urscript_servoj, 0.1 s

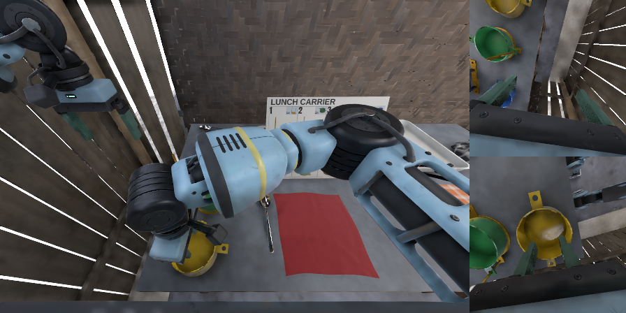R joints 119 -6 -95 106 90 -85 26, 310 108 903, 0 0 -100, -100 9 0, 41. L joints 138 53 -93 98 -75 101 -134, 503 302 1070, 0 -1 -100, 0 100 -1, 110. Torso joints 400. Base. Head 0 46. Camera 197 0 1306, 70 0 -72, 0 -100 0
servoj([2.0757, -0.1031, -1.6528, 1.8415, 1.5729, -1.4822, 0.4592]) # right
rq_move(161) # right
servoj([2.4056, 0.9288, -1.6183, 1.7173, -1.3143, 1.7638, -2.3325]) # left
rq_move(0) # left
set_torso([0.400])
set_base([0.000, 0.000, 0.0000])
set_head([0.0010, 0.7987])

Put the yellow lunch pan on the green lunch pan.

servoj([2.0629, -0.1505, -1.6613, 1.8960, 1.5541, -1.4790, 0.5759]) # right
set_base([0.000, 0.000, 0.0001])
